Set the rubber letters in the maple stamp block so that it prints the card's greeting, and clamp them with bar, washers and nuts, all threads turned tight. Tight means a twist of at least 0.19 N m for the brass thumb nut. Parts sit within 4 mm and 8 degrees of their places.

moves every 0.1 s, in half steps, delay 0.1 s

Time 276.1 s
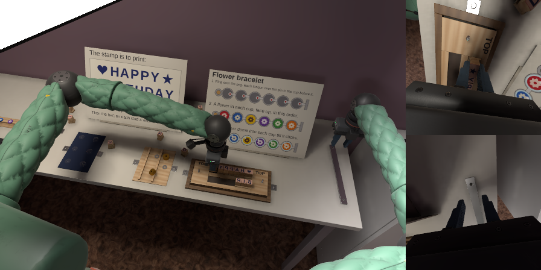C551 R643722419500600500599500488036e624654292 L518726394500600500518500598017e395658421

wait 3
L501500497
L503504497
L503508497
L499508498
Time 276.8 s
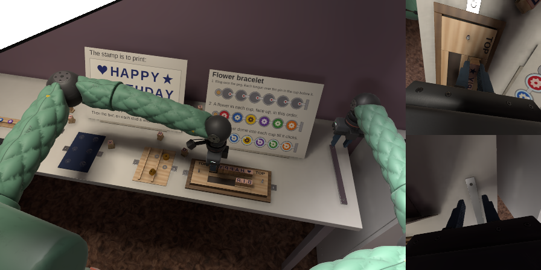C551 R643722419500600500599500488036e624654293 L519727394500600500518500598017e396658421

L497506499
L497504499
hold
hold
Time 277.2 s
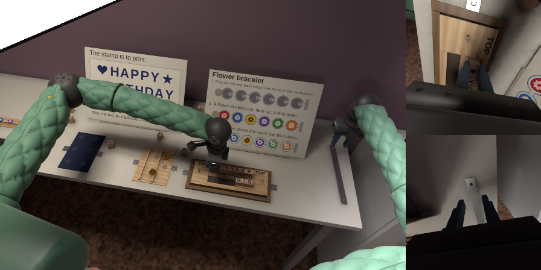C551 R643722419500600500599500488036e624654293 L519729394500600500518500598017e396659421

L497498499500500500519
hold
hold
hold
L499494498
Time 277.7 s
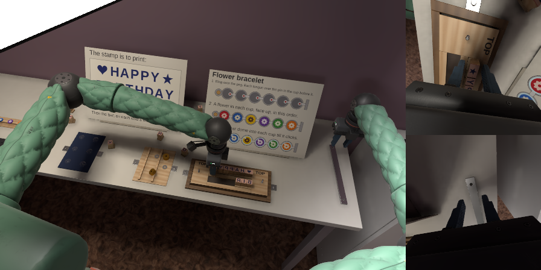C551 R643722419500600500599500488036e624654293 L519729394500600500518500598036e396659421

L499482498
L497468499
L492460501
L484462504500502500500
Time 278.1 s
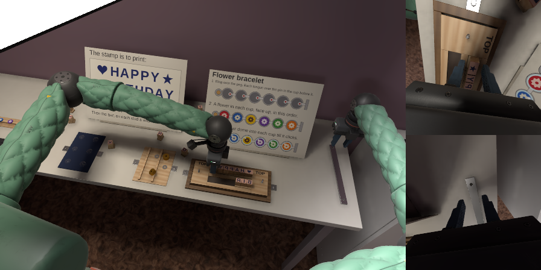C551 R643722419500600500599500488036e624654292 L519724394500600500518500598036e396656421

L464476513500506500500
L439490524500508500500
L410496535500512500500
L390496542500518500500
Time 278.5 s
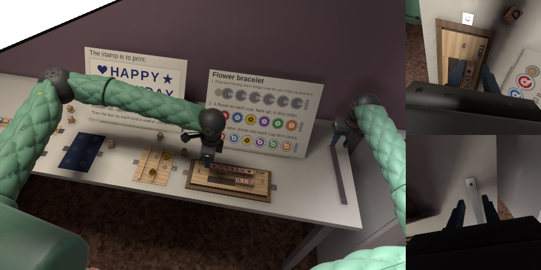C551 R643722419500600500599500488036e624654293 L509721398500600500523500597036e382655422

L380496546500522500500e385500499
L380496546500526500500
L379496546500530500500
L377500547500532500500
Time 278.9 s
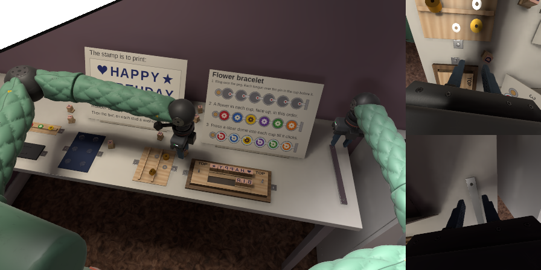C551 R643722418500600500599500488036e624654292 L481721410500600500543500591036e355655421

L377498549500534500500
L379496548501536502500e392504471
L380496546501536502500e398500467
L377496547501536502500e396504461
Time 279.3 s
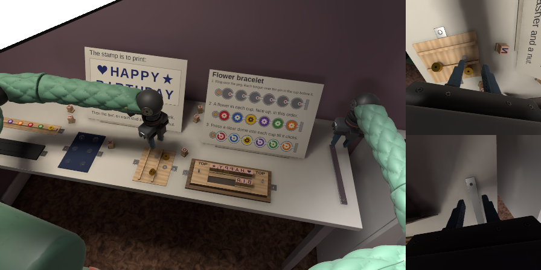C551 R643722419500600500599500488036e624653293 L455720421500600501565499576036e329655414

L377498547500536500500e403506457
L381498548500536500500
L381498548500536500500
L380498546499536503500
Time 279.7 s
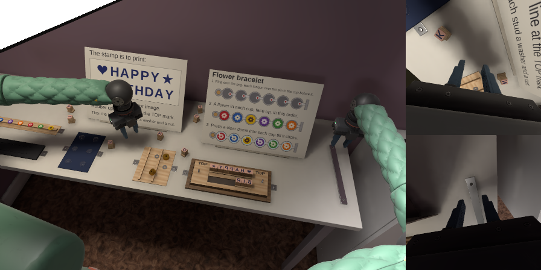C551 R643722419500600500599500488036e624654293 L432721430501600501581499559036e305656402

L380498546501534502500e424504449
L377496547500536500500e427502446
L377496547500534500500e433504446
L379498548501530502500e442508451
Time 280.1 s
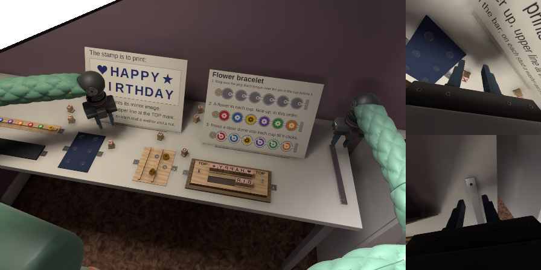C551 R643722419500600500599500488036e624654293 L406720440501600500594500535036e287657389

Re495502521 L379496548501526502500e449506453
L381496548501522502500e456502456
L390502542500518500500e462512461
L407496536500514500500e472506470
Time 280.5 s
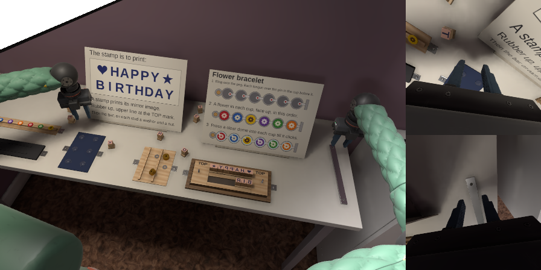C551 R643722418500600500599500488036e624654293 L380721451500600500599500517036e275658377

L434500524501510502500e486502484
L461504514501506502500
L481502507
hold
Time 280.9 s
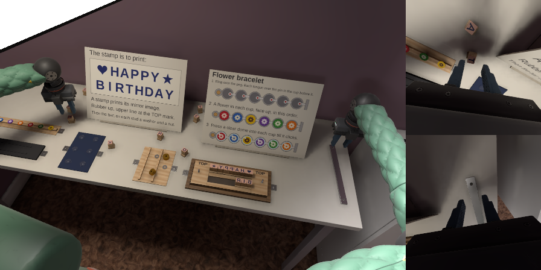C551 R643722419500600500599500488036e624654293 L367721456500600500599500511036e272658373

L499496498
hold
hold
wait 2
L501498497
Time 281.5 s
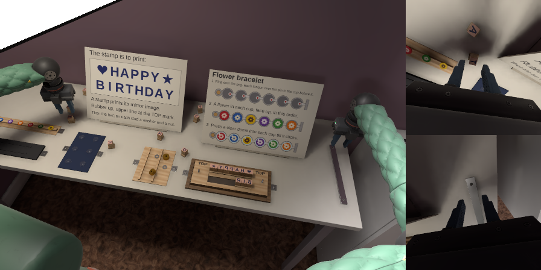C551 R643722419500600500599500488036e624654293 L367721456499600500599501511036e272658373

hold
hold
hold
L497508499
L497520499
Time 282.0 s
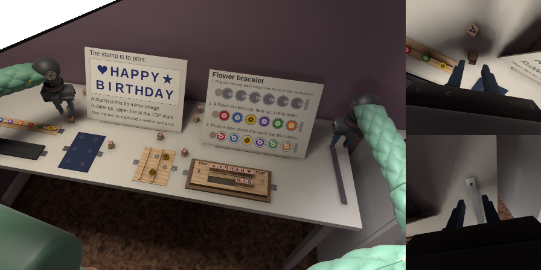C551 R643722419500600500599500488036e624654293 L368722456499600500599501511036e272658374

L497536499
L497546499
L497540499
L497526499
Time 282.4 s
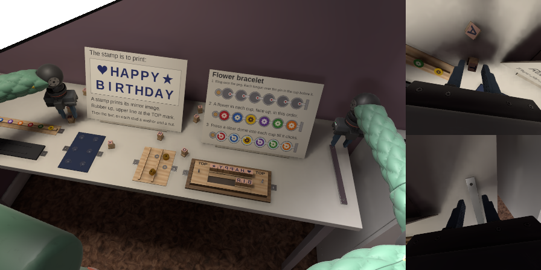C551 R643722419500600500599500488036e624654293 L368731456499600500599501511036e272661374

L499510498
hold
hold
L497498499502500499464
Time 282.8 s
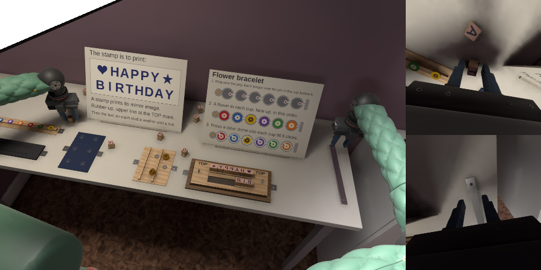C551 R643722419500600500599500488036e624654293 L368732456499600500599501511036e272662374

hold
hold
hold
hold
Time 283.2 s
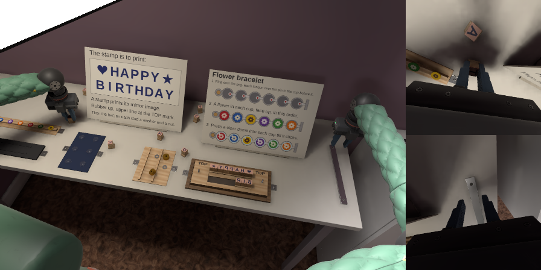C551 R643722419500600500599500488036e624654293 L368732456500600501599500511017e272662374

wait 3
L499484498
L499466498
L499444498e507484508
L503430497e507476508
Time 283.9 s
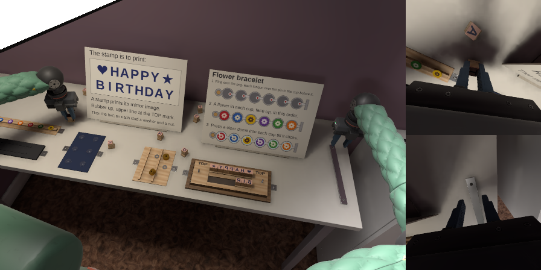C551 R643722419500600500599500488036e624654293 L368726456500600501599500511017e272660373

L517444489500498500500
L538464482500496500500
L564482470500492500500
L586494460500488500500
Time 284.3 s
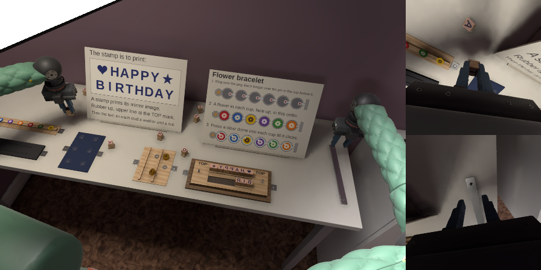C551 R643722419500600500599500488036e624655293 L376717453500600501599500514017e274657376

L604498451500486500500
L610498447499482498500e563494562
L614498446499478498500e568492565
L614498446499476498500e573498565
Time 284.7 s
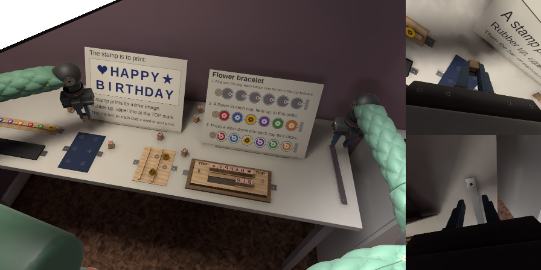C551 R643722419500600500599500488036e624653293 L396717443499600501597500525017e285655388

L612500446499474498500e576500564
L612500446499470498500e583500563
L609496448500470500500e591496563
L612496446500468500500
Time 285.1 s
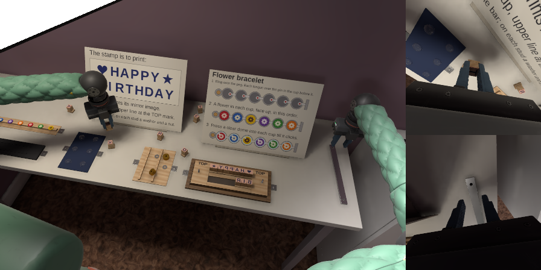C551 R643722419500600500599500488036e624654293 L424718431499600501588500547017e302654400

L612496446499468498500
L610498447499468498500
L611498447500468500500e611500553
L612498446500468500500e618494549
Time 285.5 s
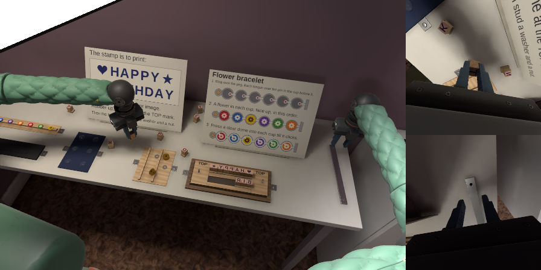C551 R643722419500600500599500488036e624654293 L449717419499600500574501567017e324653412

L613496448501468497500
L610498447501470497500
L611496447499470498500
L609498448500468500500
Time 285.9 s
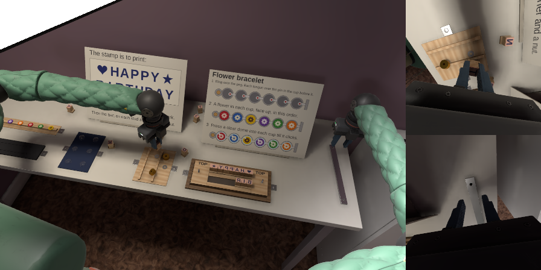C551 R643722419500600500599500488036e624654293 L471717409499600501559500581017e349653419

L612496446500468500500e633502520
L612496446499470498500e630500512
L610498447501472497500
L609498448502476499500
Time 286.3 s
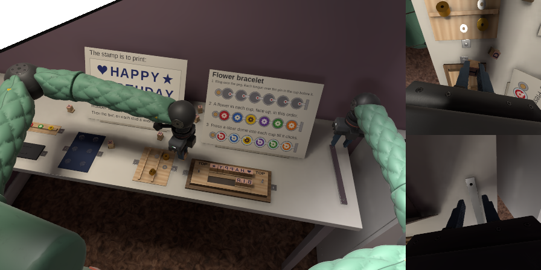C551 R643722419500600500599500488036e624654293 L496717398499600500538501592017e376652422

L612496446500478500500
L609498449499482498500
L604498452501486497500
L591498456501488497500
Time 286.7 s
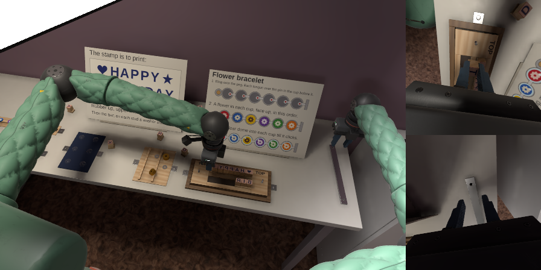C551 R643722419500600500599500488036e624654293 L521718387499600500524501597017e403652419

L564500466499492498500
L539506479500494500500
L517522489
L505534496
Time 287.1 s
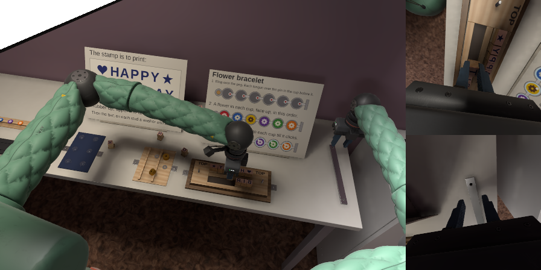C551 R643722419500600500599500488036e624654293 L534719380499600500518500598017e414654417

L497532499
L497522499
L497512499
hold
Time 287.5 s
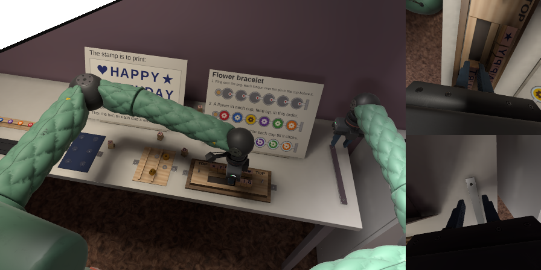C551 R643722419500600500599500488036e624654293 L534726380499600500518500598017e414657417

hold
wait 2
L497496499
L496496499
hold
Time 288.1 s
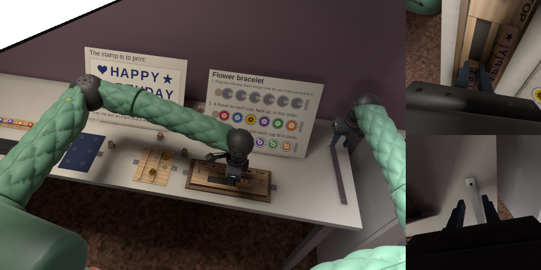C551 R643722419500600500599500488036e624654293 L534726380499600500518500598017e414657417

hold
hold
L503500497
L505504496
L503506497
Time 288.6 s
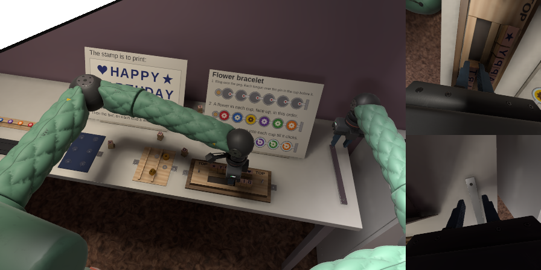C551 R643722419500600500599500488036e624654293 L535727380499600500518500598017e415658417

L499508498
L499506498
L501506496
hold
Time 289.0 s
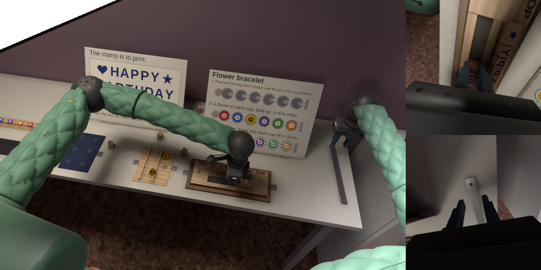C551 R643722419500600500599500488036e624654293 L535729380499600500518500598017e416659416

L499498498
hold
hold
L499498498500500500519
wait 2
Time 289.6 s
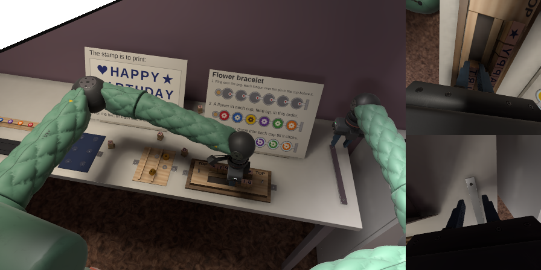C551 R643722419500600500599500488036e624654293 L536729380499600500518500598022e416659416

L497498497
L497494497
L497482499
L496470499
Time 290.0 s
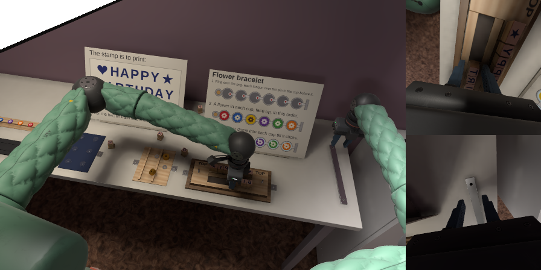C551 R643722419500600500599500488036e624654293 L535727380499600500518500598036e416658416

L494460500e504484499
L488460502e496482499
L468474512
L444490522500502500500
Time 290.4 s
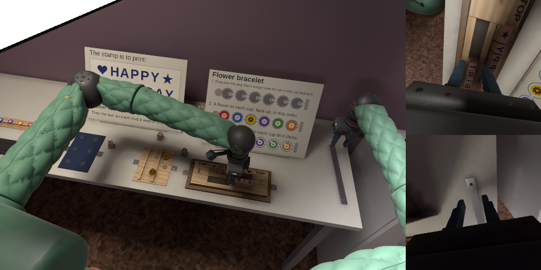C551 R643722418500600500599500488036e624655293 L532721381499600500518500598036e412654417

L421492533499506498500
L397498540500512500500
L388498543500520500500
L384498542500526500500
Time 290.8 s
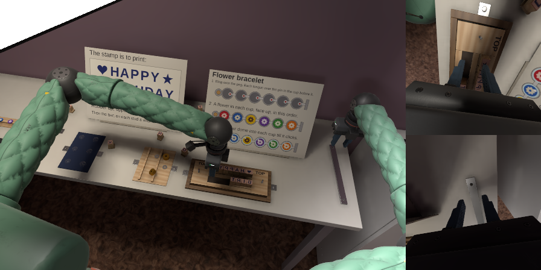C551 R643722419500600500599500488036e624655292 L509721391500600500529500596036e390654421

L381498541500532500500e383502506
L381496541501540502500
L383496541501544502500
L381500541499544503500
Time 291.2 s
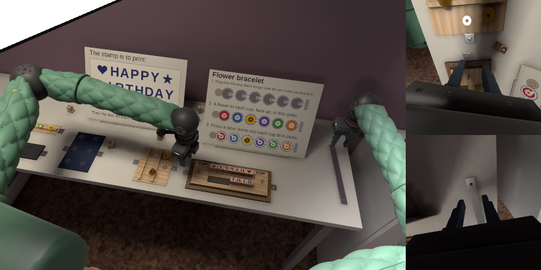C551 R643722418500600500599500488036e624654292 L487721399499600501553499585036e363653422

L381498541498544501500
L381498541500546500500e385502476
L379498542500548500500
L380496544500548500500
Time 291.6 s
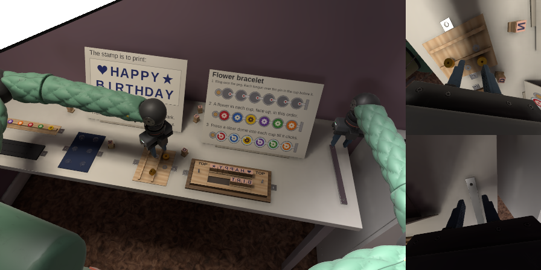C551 R643722419500600500599500488036e624654293 L458721410500600501581500558036e336653416

L380498544501546502500
L384496542501546502500e399504456
L385498546498546501500e404502452
L386496548500544500500e411508449
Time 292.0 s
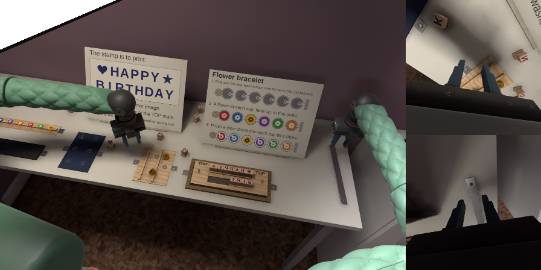C551 R643722419500600500599500488036e624654293 L436721419500600500595500532036e311654405

L383498551500546500500e414508446
L384498551500546500500e418508445
L388498554500544500500e430506447
L386496556501542502500
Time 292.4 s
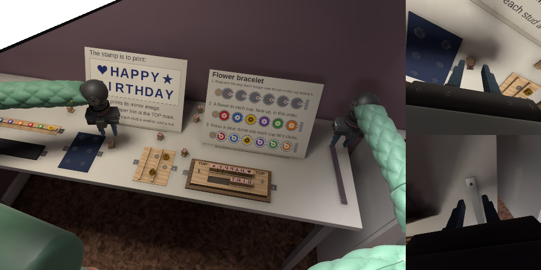C551 R643722419500600501599500488036e624654293 L411721430501600500600499498036e291655392

L390498561501536502500
L392496567500530500500
L396498570500520500500e467504467
L398498578501514502500e477500477
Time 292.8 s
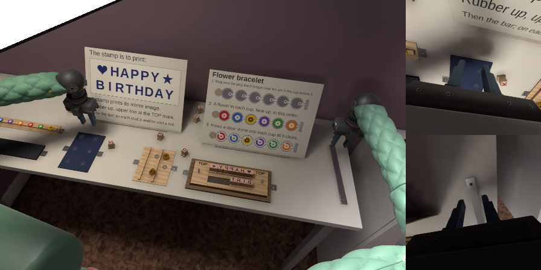C551 R643722419500600500599500488036e624654293 L388721445500600500597500476036e278657381

L409498584501508502500e493500492
L419498593
L434496605
L451496611502500499500
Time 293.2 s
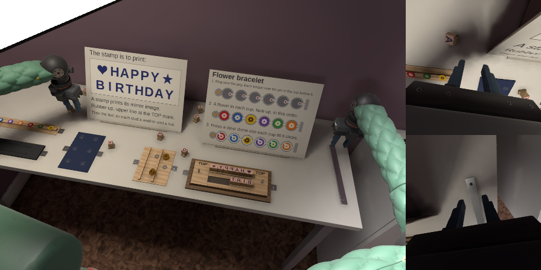C551 R643722419500600500599500488036e624655293 L371720465500600499596500473036e277657380

L474498616
L496498617e572498568
L516498607
L526496588
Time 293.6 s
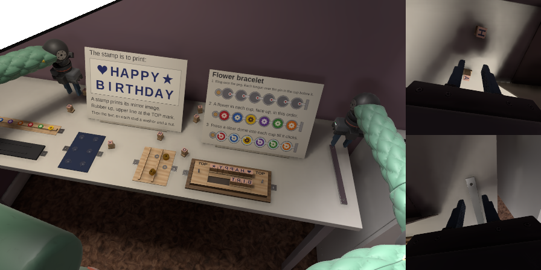C551 R643722419500600500599500488036e624654293 L368720490501600499596499473036e289656391

L526500559
L519500536
L510500516
L503498503
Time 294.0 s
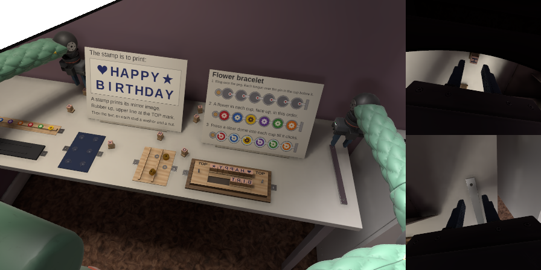C551 R643722419500600500599500488036e624654293 L372721499500600500596500473036e297657397

hold
hold
hold
hold
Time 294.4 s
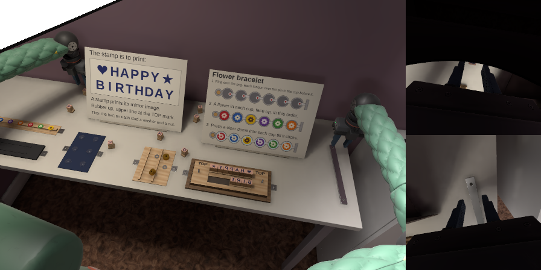C551 R643722419500600500599500488036e624654292 L373721500500600500596500473036e297657397

L499498498
hold
L499498498
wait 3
L497508499
L497518499
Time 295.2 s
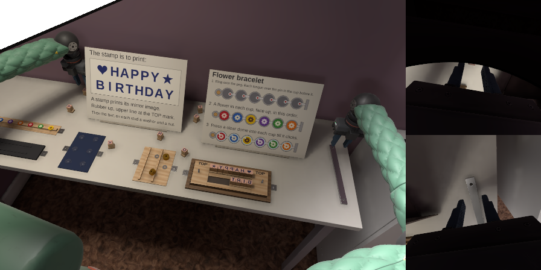C551 R643722419500600500599500488036e624654293 L373722500500600500596500473036e297657397

L497534499
L497544499
L497540499
L497524499
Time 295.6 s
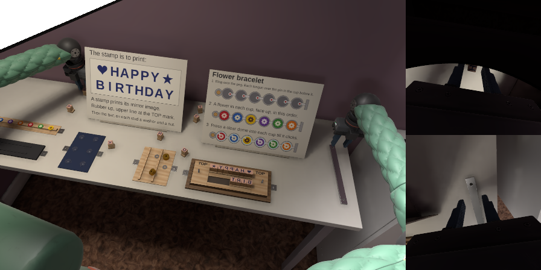C551 R643722419500600500599500488036e624654293 L373730500500600500596500473036e297661397

L497510499
hold
L497498499
L497498499500500500464
hold
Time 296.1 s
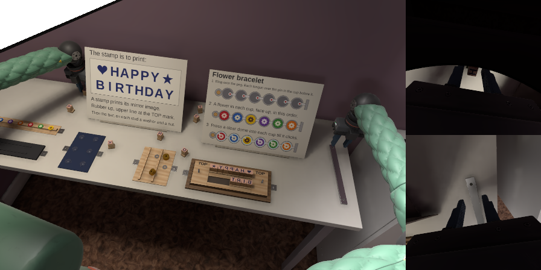C551 R643722419500600500599500488036e624654292 L372732500500600500596500473036e298662397

hold
hold
hold
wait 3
L499484498
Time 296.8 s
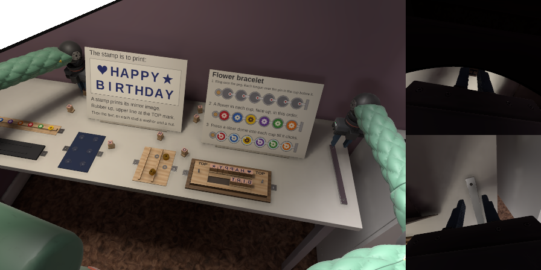C551 R643722419500600500599500488036e624654293 L372732500500600500596500473017e298662397

Re494504519 L499466496e514486510
L497442497
L495428493
L487442477500496500500
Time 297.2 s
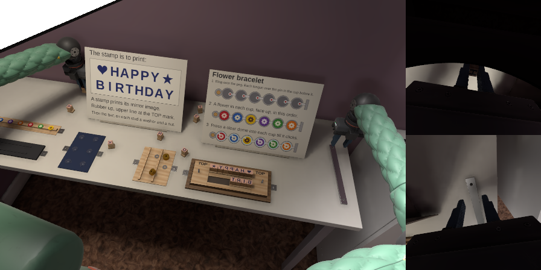C551 R643722419500600500599500488036e624654292 L372723500500600500596500473017e296657397

L477466455500492500500
L468484424500488500500
L467494399499484498500
L484498380497478499500e443504448
